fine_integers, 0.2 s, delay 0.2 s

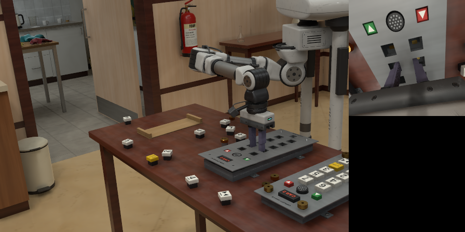R 467 366 48, 0 0 -100, 49 -87 0, 30. Base. Camera 781 1646 585, -4 -95 -30, -99 7 -8
46653,36559,4767,30358,7969,38,3003,0,0,0

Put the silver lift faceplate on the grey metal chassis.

46659,36597,4204,30313,7957,-142,29,-8,-12,2
